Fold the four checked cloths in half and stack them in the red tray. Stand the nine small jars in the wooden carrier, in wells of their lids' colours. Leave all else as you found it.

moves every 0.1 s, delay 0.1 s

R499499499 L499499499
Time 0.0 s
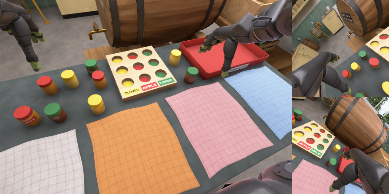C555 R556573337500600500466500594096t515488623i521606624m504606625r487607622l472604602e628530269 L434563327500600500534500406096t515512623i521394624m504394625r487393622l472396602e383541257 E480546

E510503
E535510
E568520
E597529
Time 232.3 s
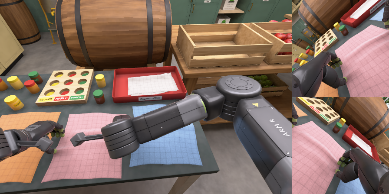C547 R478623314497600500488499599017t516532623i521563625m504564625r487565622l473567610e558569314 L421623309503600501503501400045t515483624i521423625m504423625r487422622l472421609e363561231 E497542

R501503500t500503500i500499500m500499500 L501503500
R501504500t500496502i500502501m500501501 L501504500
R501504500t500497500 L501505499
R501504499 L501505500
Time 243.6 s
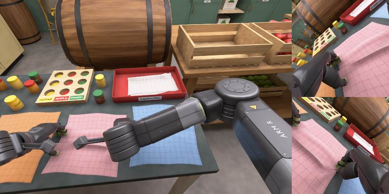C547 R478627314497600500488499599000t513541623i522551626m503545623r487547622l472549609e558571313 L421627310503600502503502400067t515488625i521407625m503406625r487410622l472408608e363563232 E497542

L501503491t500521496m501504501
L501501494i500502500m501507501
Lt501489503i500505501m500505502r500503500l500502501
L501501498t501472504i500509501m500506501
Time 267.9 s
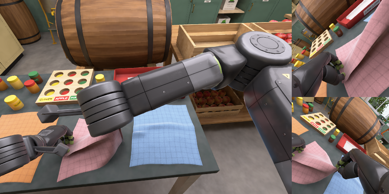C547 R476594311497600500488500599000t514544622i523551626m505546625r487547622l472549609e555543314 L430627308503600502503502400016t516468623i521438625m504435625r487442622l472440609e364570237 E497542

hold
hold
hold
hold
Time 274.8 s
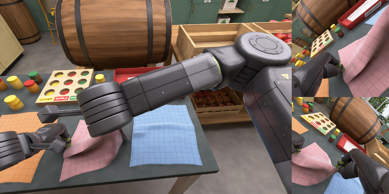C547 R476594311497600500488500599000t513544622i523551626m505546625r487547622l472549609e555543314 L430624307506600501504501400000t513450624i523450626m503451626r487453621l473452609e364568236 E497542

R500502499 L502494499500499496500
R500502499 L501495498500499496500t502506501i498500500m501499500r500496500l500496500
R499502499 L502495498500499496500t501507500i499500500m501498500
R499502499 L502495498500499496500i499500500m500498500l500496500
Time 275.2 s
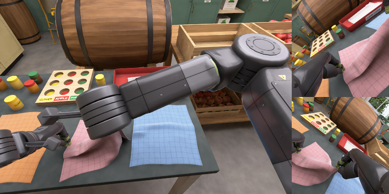C547 R475596311497600500488500599000t513544622i523551626m505546625r487547622l472549609e554544314 L430622307511599501505500400000t514454624i522448626m503450626r487452621l473450609e363566235 E497542

R499502500 L502495499500500496500i500501500
R500502500 L501496498500500496500t500499499i500502499m499500500
R500502499 L502496498500499496500t501497499i500502499m500501499
R500502499 L502496498501499496500t501497499
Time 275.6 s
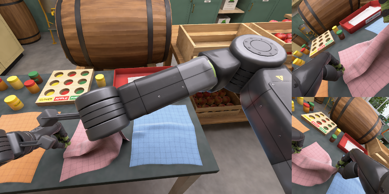C547 R475597311497600500488500599000t513544622i523551626m505546625r487547622l472549609e553545314 L430620306516599501506500400000t513457623i522450625m503449626r487450621l473447609e363563233 E497542

R500502499 L502497499501499496500t501498499
R500501500 L501497499500499497500
R500501500 Lt501497499
R500500500 L501497500500500499500t501496499m501501500
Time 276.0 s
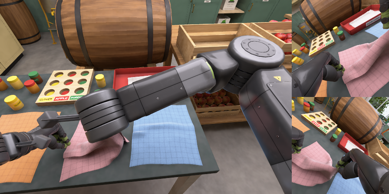C547 R474598311497600500488500599000t513544622i523551626m505546625r487547622l472549609e553545314 L431619306521598501508500400000t513458623i522451625m503450625r487450621l473447609e362560231 E497542

hold
hold
R501499499 L501499499t501497499i501498500
hold
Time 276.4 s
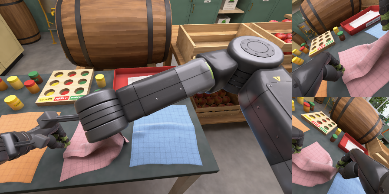C547 R474598311497600500488500599000t513544622i523551626m505546625r487547622l472549609e552545314 L431619306522598502507500400000t513458623i522451625m504449626r487450621l473447609e362560230 E497542

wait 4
Lt500508500i501492502m500494500r500498499l500494500
Lt500516500i500492502l499492501
Lt500517500m501493500l499489502
Lt499517500i499493502m500488504l499488501
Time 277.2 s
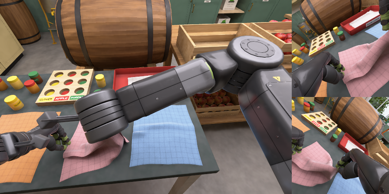C547 R474598311497600500488500599000t513544622i523551626m505546625r487547622l472549609e552545314 L431619306522598501507500400006t513468623i522448626m504444626r487448620l472441610e362560230 E497542

Li499493502m500487505l500489500
Lt500505501i499493502m500486504l501490500
Lt501501501i499494501m500486503l502490499
Li499494501m500486502l501491499
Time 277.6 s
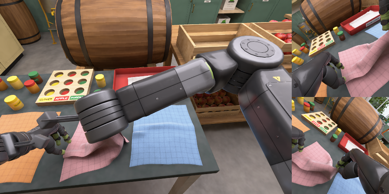C547 R474598311497600500488500599000t513544622i523551626m505546625r487547622l472549609e552545314 L431619306522598502507500400030t512480624i521441628m504429630r487448620l472427611e362560230 E497542

Li500494501m500486501l500492498
Li500494501m500488500
Li500494500m500489499
Li500494501m500489499l500499500
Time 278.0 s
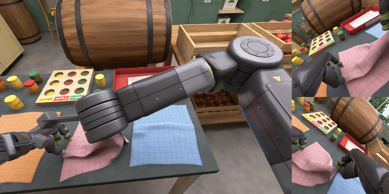C547 R474598311497600500488500599000t513544622i523551626m505546625r487547622l472549609e552545314 L431619306522598502507500400044t513480624i520433629m504410632r487448620l472417609e362560230 E497542

Li500494500m500489498
R501500500 L501500500i500494500m500490498
Re499499499 Li500494500m500490497e500497500
Re499495498 Li501494500m500490497e501495500
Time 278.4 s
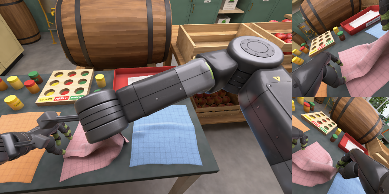C547 R474599311497600500488500599000t513544622i523551626m505546625r487547622l472549609e552546315 L431620306522598501507500400053t513480624i520426629m504397629r487448620l472417609e362560231 E497542

R501500499e499492496 L501499500i501494500m500490497e501493500
Re499491496 Li501494499m500490496e502492500
Re499490496 Li500494499m500490496e502491500
R501500500e499490496 Li500494499e502492500
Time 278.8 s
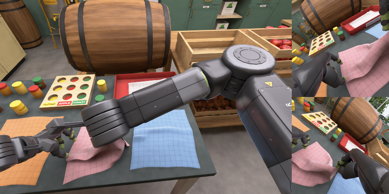C545 R474605314497600500488500599000t513544622i523551626m505546625r487547622l472549609e552550316 L431626309522598502507500400062t513480624i521420629m504386625r487448620l472417609e363565234 E497542

R501499500e499491497 L501499500i500499499m500496498e502492499
R501498500e499493498 Li500502499e501493499
Re499496499 L501499499i500503500
Li500504499
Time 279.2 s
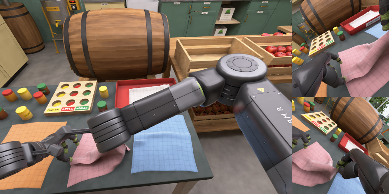C544 R474612316497600500488500599000t513544622i523551626m505546625r487547622l472549609e552553317 L431633312522598501507500400066t513480624i521418627m504380623r487448620l472417609e363568236 E497542

Li500504499
hold
L501498500i500504499
hold
Li500504499
Lt501490500i500504500
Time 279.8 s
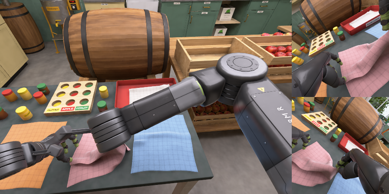C544 R474612316497600500488500599000t513544622i523551626m505546625r487547622l472549609e552552317 L431633312522598502507500400062t513480624i521426626m504380623r487448620l472417609e363568236 E497542

Li500503500
hold
hold
hold
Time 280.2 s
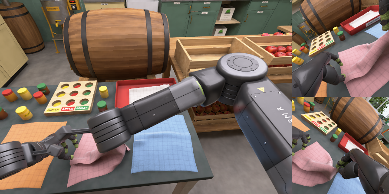C544 R474612316497600500488500599000t513544622i523551626m505546625r487547622l472549609e552552317 L431633312522598502507500400051t514470624i521429626m504380623r487448620l472417609e363568236 E497542

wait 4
L503500499500500499500
L505500498500500498500
L507501497500500497500
L508502496501500497500
L508504495501500497500
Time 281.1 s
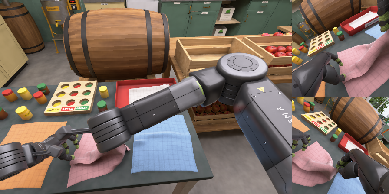C544 R474612316497600500488500599000t513544622i523551626m505546625r487547622l472549609e552552317 L433633311525597502507500400051t514470624i521429626m504380623r487448620l472417609e363568236 E497542

L508505495500500498500
L506507497500500498500
L504508499
L502509499
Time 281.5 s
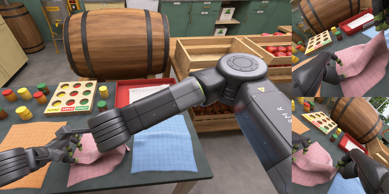C544 R474612316497600500488500599000t513544622i523551626m505546625r487547622l472549609e552552317 L435635309528596502507500400051t514470624i521429626m504380623r487448620l472417609e364570236 E497542

L501507499
L500506500
L501505500
L501503500
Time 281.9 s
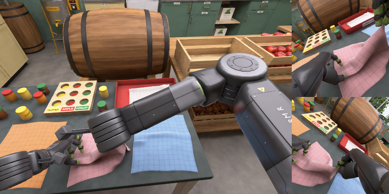C544 R474612316497600500488500599000t513544622i523551626m505546625r487547622l472549609e552552317 L435639309528596502507500400051t514470624i521429626m504380623r487448620l472417609e364571236 E497542

L501502500
hold
hold
hold
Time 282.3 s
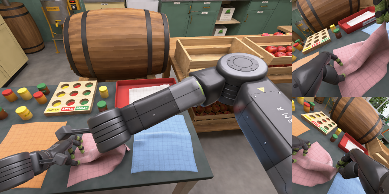C544 R474612316497600500488500599000t513544622i523551626m505546625r487547622l472549609e552552317 L435640309528596502507500400051t514470624i521429626m504380623r487448620l472417609e364572236 E497542

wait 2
R500497500
R499495499
R499492498
R498491498
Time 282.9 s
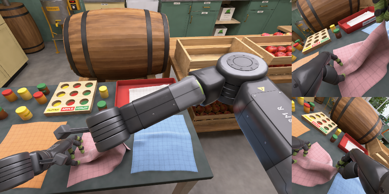C544 R473611316497600500488500599000t513544622i523551626m505546625r487547622l472549609e552552317 L435640309528596502507500400051t514470624i521429626m504380623r487448620l472417609e364572236 E497542

R497490498
R497489498
R497489498
R498489498
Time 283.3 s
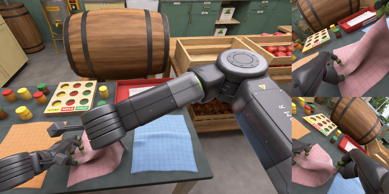C544 R472607315497600500488500599000t513544622i523551626m505546625r487547622l472549609e551550317 L435640309528596502507500400051t514470624i521429626m504380623r487448620l472417609e364572236 E497542

R498489498
R497490498
R497491498
R498491499500501500500
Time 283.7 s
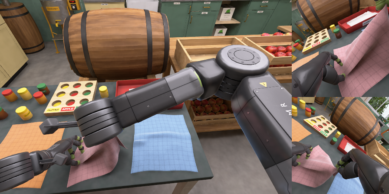C544 R470603315497600500488500599000t513544622i523551626m505546625r487547622l472549609e549547317 L435640309528596502507500400051t514470624i521429626m504380623r487448620l472417609e364572236 E497542

R499492499
R499494499
R499495499
R500496499
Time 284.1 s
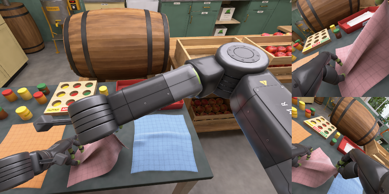C544 R469601314497600500489500599000t514544622i523551626m505546625r487547622l472549609e548546317 L435640309528596502507500400051t514470624i521429626m504380623r487448620l472417609e364572236 E497542

hold
hold
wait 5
Lt501495500i500505500
Lt502487499i501506501
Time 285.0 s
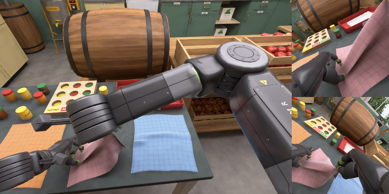C544 R469600314497600500489500599000t514544622i523551626m505546625r487547622l472549609e548545316 L435640309528596502507500400051t514470624i521429626m504380623r487448620l472417609e364572236 E497542

Li501506501
Li500508499
Li499510498
Li499510497
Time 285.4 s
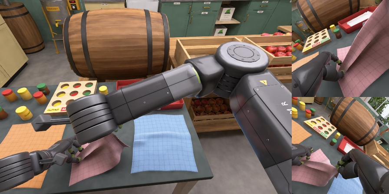C544 R469600314497600500489500599000t514544622i523551626m505546625r487547622l472549609e548546316 L435640309528596502507500400036t516459624i522436626m504380623r487448620l472417609e364572236 E497542

Li499509498
Li499509498
hold
hold
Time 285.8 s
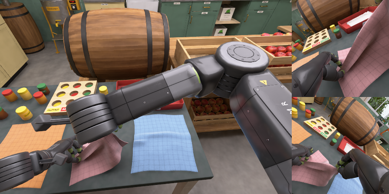C544 R469600314497600500489500599000t514544622i523551626m505546625r487547622l472549609e548546317 L435640309528596502507500400033t516460624i521444625m504380623r487448620l472417609e364572236 E497542

hold
hold
hold
hold
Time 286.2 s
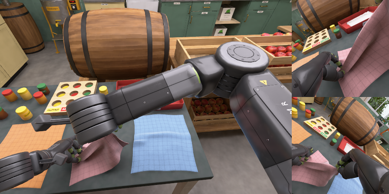C544 R469600314497600500489500599000t514544622i523551626m505546625r487547622l472549609e548546316 L435640309528596502507500400033t516460624i521445625m504380623r487448620l472417609e364572236 E497542

Lt501491497i500507497
hold
hold
hold
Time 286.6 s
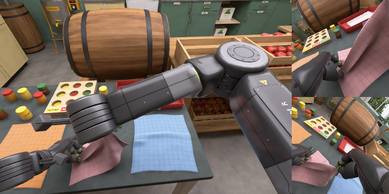C544 R469600314497600500489500599000t514544622i523551626m505546625r487547622l472549609e548546316 L435640309528596502507500400032t516460624i521445625m504380623r487448620l472417609e364572236 E497542

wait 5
R502498500 L501498500
R503498500 L501495500
R504499501 L501491500
R505499501 L501488500500500501500t501492497i499508496
